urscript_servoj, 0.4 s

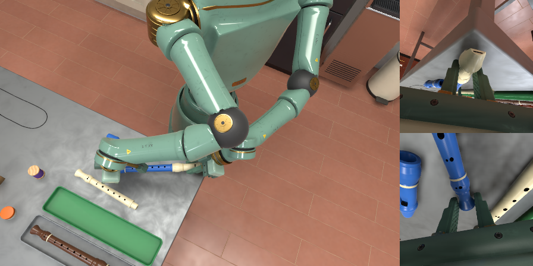R joints 98 -4 117 119 81 61 162, 247 -524 19, -22 -17 -96, 90 -41 -14, 26. L joints 64 -21 -81 58 97 -69 -26, 349 -291 19, -26 -59 -77, 92 -40 0, 23. Torso joints 282. Camera 585 -464 852, -35 28 -89, 46 88 9
servoj([1.7143, -0.0752, 2.0481, 2.0835, 1.4143, 1.0710, 2.8317]) # right
rq_move(194) # right
servoj([1.1208, -0.3596, -1.4170, 1.0169, 1.6865, -1.2104, -0.4481]) # left
rq_move(202) # left
set_torso([0.282])

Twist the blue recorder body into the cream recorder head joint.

servoj([1.7193, -0.0807, 2.0449, 2.0875, 1.4066, 1.0733, 2.8356]) # right
rq_move(169) # right
servoj([1.1254, -0.3557, -1.4173, 1.0301, 1.6878, -1.2144, -0.4356]) # left
rq_move(158) # left
